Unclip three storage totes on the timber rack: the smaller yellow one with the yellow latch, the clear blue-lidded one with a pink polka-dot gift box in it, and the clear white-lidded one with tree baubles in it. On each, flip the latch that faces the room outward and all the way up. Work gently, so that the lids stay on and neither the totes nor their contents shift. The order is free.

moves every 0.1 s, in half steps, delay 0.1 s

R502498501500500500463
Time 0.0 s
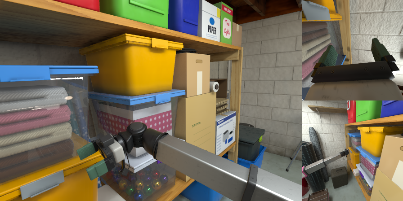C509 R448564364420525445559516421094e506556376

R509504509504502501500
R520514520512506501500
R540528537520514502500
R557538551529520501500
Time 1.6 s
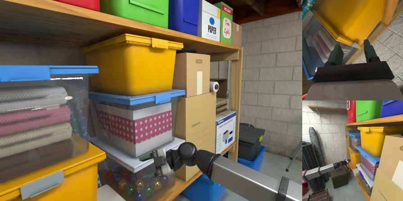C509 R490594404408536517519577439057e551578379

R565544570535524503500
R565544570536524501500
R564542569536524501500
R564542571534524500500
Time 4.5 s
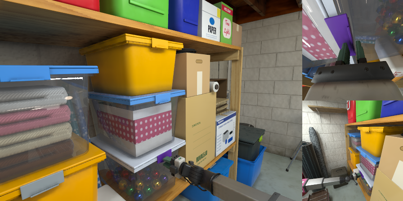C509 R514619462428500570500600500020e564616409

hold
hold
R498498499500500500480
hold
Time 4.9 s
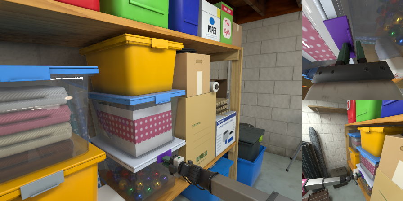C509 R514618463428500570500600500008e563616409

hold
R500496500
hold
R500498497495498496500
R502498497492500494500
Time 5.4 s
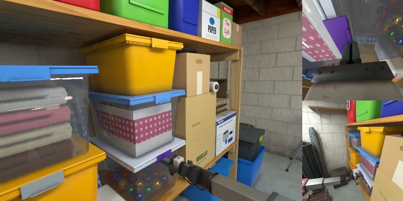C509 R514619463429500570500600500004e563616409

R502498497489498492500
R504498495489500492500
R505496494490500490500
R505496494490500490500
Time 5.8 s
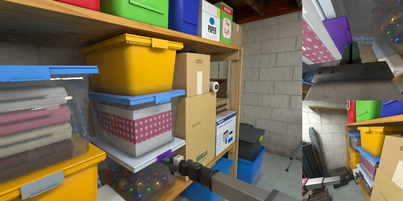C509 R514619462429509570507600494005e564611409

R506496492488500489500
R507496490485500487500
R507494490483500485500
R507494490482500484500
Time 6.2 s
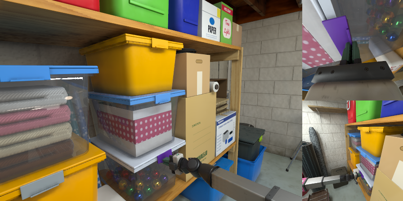C509 R515618462430519569514598487005e564607409

R507494490480498480500
R508492489473498476500
R508490489471498472500
R508490489473498473540
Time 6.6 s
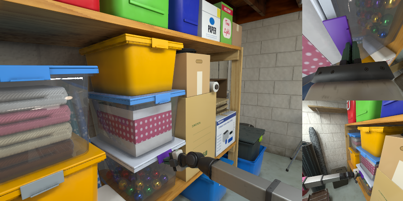C509 R516617460434539565528592473004e563598409

R506494492483500483540
R502496497492500494540
R500498500498498499513
R499498502500498500500
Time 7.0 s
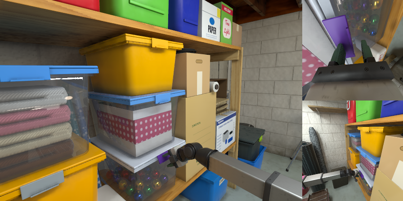C509 R518616459441555559539583461053e561590411

hold
R500498500503500502500
R500496500512500511500
R499492502522500524500
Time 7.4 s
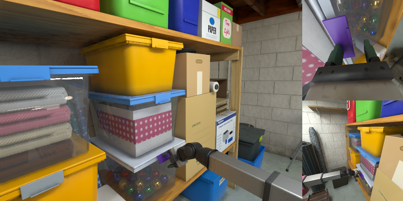C509 R518616459440554559539584462057e562591410

R494490505528500530500
R491488509529500531500
R487488511526500526500
R489490512522500521500
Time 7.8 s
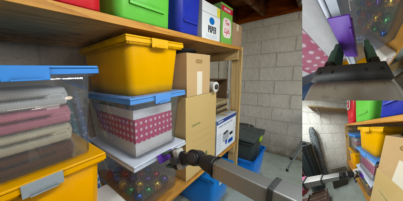C509 R516614460431530566521596479057e564600408

R489494512519500519500
R491494509515500516500
R493496507513500512500
R493498507512500511500
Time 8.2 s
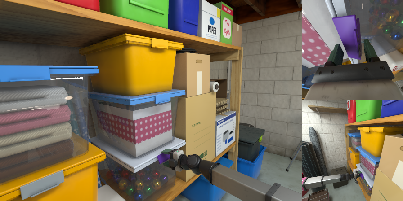C509 R515613462429514569510599489057e564605409

R493498507510500510500
R494496505510500510500
R495496504510500510500
R500496500512500511500
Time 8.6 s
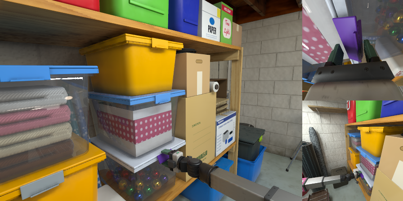C509 R513613463428504570503600497057e563609410

R506494495513500512500
R511492491515500513500
R515490486510500510500
R520486482
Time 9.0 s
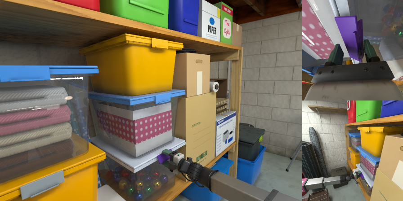C509 R514613462429491569494600506058e564615408

R521478481
R520474482
R516470485
R511470488
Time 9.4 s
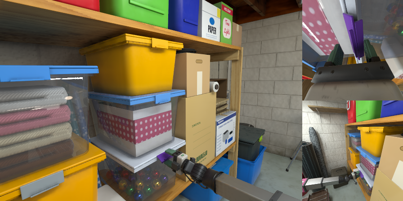C509 R518610459428490569493600507058e567612405

R507472493
R504478498
R503484500
hold
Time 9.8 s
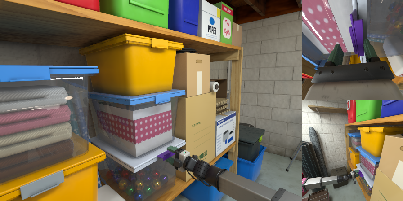C509 R520605457429490569493600507057e569608403

hold
R513500489
R525502476
R530482470
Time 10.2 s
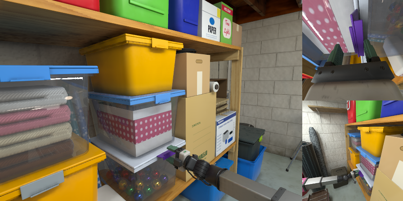C509 R520605456429490569493600507057e570608403

R526454472
R519424477498500499500
R513410482497500498500
R507402487497500498500
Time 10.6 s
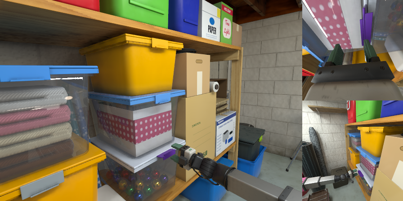C509 R526595450428491569493600506057e575596396

R504406491497500498500
R502408494497500498500
R499408494497502498500
R496404495497500498500
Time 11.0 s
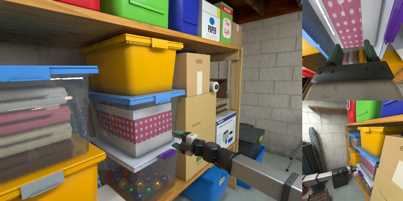C509 R527576448428494570495600504057e576579395

R495398496498500496500
R496394499
R493394500497500498500
R490394500497500498500
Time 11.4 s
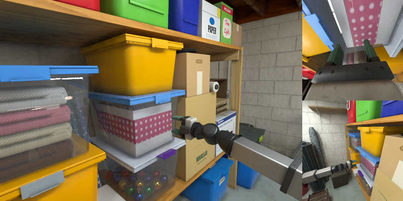C509 R526556448429497570498600503057e575560395

R488394503497500498500
R488400506
R487422508498500499500
R490450507
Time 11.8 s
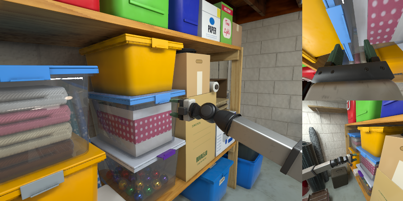C509 R524538448428499570499600500057e573545396

R495478504
R499492502
hold
R500498500
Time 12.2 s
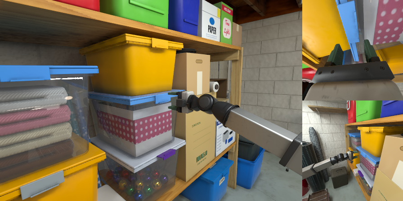C509 R523532449429500570500600500057e572539397

R500498500500500500463
R491506513
R478516531
R466522550
R464520560
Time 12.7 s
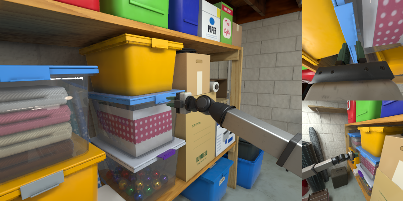C509 R519534454429500570500600500020e568541402

R468512554
R477502535
R487498515
hold
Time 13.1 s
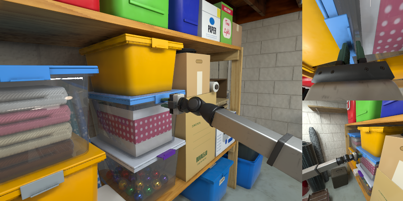C509 R514536462428500570500600500020e564543409

hold
R500500500500500500480
hold
hold
hold
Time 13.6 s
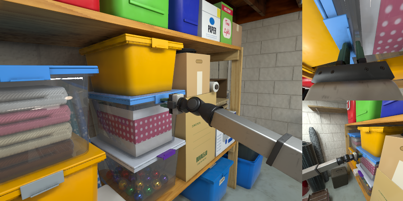C509 R514536462428500570500600500006e563543409

hold
R502496497490498493500
R507496493480498480500
R510494490473500473500
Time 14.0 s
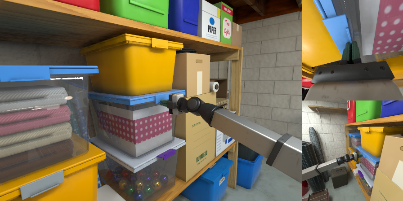C509 R514537462428502570502600499004e563542409

R514492488470500470500
R514492488470500470500
R512490487470500470500
R511490488471500472500
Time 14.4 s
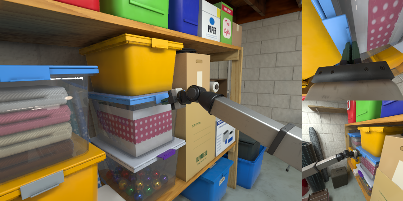C509 R516536461432530567521595479005e563529410

R510490490471500472540
R507492493478500479540
R505496496490500490540
R501498498498500499532
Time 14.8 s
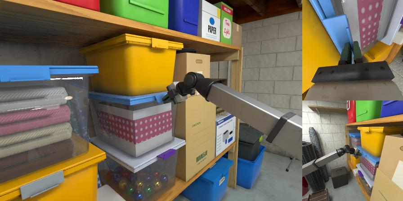C509 R518534459440554559538584461025e560517412

hold
hold
hold
hold
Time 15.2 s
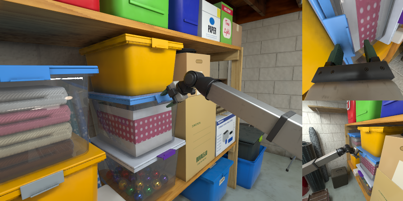C509 R518534459440555558539583461057e560516412

hold
R499496502507500507500
R499494502519500519500
R498492503527500527500
R493488507530500530500
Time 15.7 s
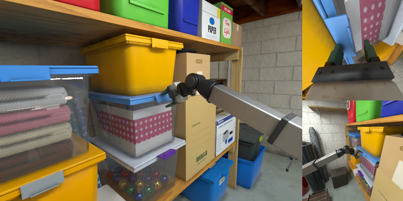C509 R518534459436546562532589468057e562519411

R488486513532500531500
R484488515532500531500
R483492517530500530500
R483494517530500530500
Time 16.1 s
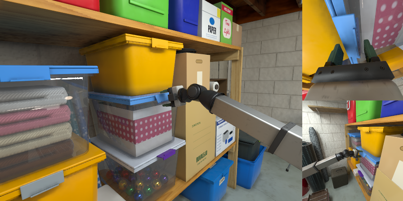C509 R515531461429517569512599488057e563529409

R491494509527500527500
R505490496524500525500
R516488485515500516500
R522486479
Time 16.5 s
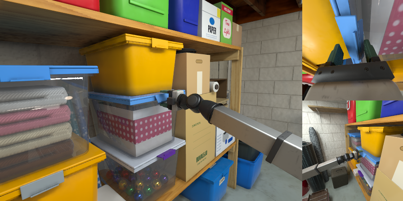C509 R514530462429492569494600506058e563540410

R522480479
R520476482
R516474485
R512472487
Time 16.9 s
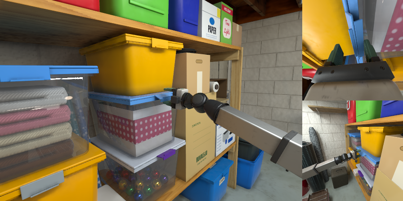C509 R518527458429490569493600507058e567539406

R509474491
R504478495
R501484498
R500492500502500501500
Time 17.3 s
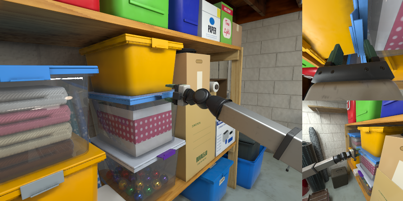C509 R520522457429490569493600507058e568535404

hold
hold
R511500488
R524502478
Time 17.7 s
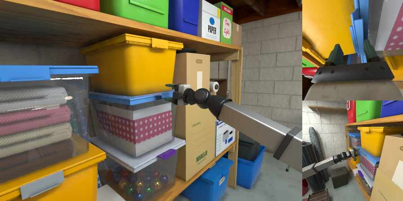C509 R520522457429490569493599507058e568535404

R530482470500500500500
R524456470497500498500
R513426475
R507408480497500498500
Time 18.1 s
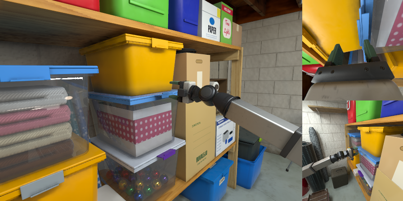C509 R525515450429491570494600506057e574528398

R498400489497500498500
R496398492496500495500
R491396496496498495500
R490396497
